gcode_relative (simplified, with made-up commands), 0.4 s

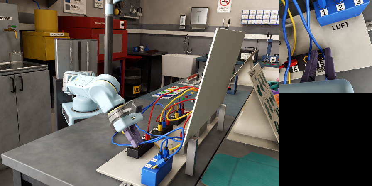R 868 -40 58, 55 34 -76, 52 -85 0, 17. Camera 1506 -349 393, -87 43 -24, 43 90 4

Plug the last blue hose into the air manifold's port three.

G91 G1 X-1.2 Y2.2 Z-0.7
